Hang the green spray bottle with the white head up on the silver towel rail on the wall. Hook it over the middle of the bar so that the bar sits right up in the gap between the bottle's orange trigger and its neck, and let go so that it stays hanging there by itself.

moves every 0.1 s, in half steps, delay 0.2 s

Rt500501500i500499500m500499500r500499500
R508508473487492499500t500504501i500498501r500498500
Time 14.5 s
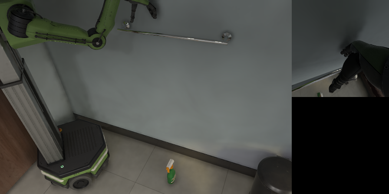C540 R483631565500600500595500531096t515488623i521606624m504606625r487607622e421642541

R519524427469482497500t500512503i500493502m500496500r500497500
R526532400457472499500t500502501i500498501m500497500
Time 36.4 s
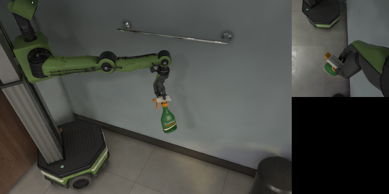C540 R500718506518580443456558569020t515532624i521568625m505567625r487563621e434664518

R494438499497550492500
R494440499499548493500
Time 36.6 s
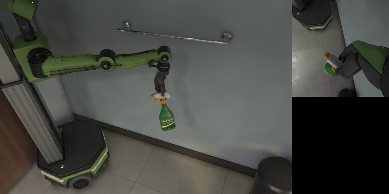C540 R499712506508580440471560575020t515532624i521568625m505567625r488563621e434661517

R494442499499548493500
R492442499499550493500
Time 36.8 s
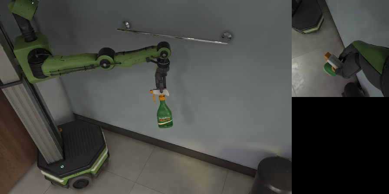C540 R498705505499579439487561579020t515532624i521568625m505567625r488563621e434658516

R495442498499550493500
R496444498499550493500
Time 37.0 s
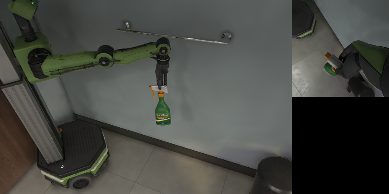C540 R497700505489579440503561579020t515532624i521568625m505567625r488563621e434654516

R496444498500550491500
R496444498500548491500
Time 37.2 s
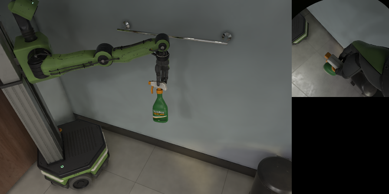C540 R496693505480580443520560577020t515532624i521568625m505567625r488563621e434651515

R498444499501548492500
R497446501501550492500
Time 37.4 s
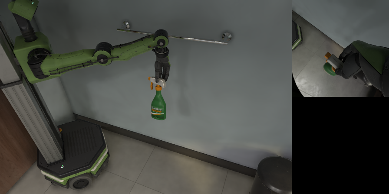C540 R496688505472581448536559572020t515532624i521568625m505567625r488563621e434649514

R499446502502550490500
R502446501502548490500
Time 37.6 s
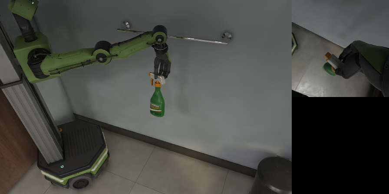C540 R496682505466583455551556565020t515532624i521568625m505567625r488563621e433647513

R502446501505548489500
R501448503506548487500
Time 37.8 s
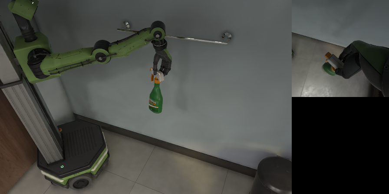C540 R496676505462585463565553555020t515532624i522568625m505566625r488563621e433645512

R502448505507546488500
R503446508508546486500
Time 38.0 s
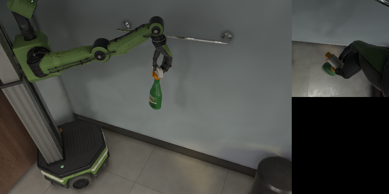C540 R496671505459587472576549543020t515532624i522568625m505566625r488563621e433642511

R504444511509546484500
R505444513510546482500
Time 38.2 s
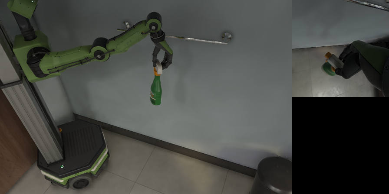C540 R497665506459590482584544530020t515533624i522568625m505566625r488563621e432641511

R507442518512544481500
R507442523513544480500
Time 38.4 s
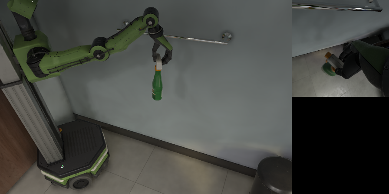C540 R498660508463592492591538516020t515533624i522569625m505566625r488563621e432641510

R508438532514542478500
R507440540517540477500t503535483i499478492
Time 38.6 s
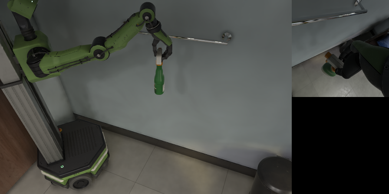C540 R500653510469595502595531502020t516533623i522569625m505566625r488563621e432640511

R506444546515532476500
R504452550514524478500
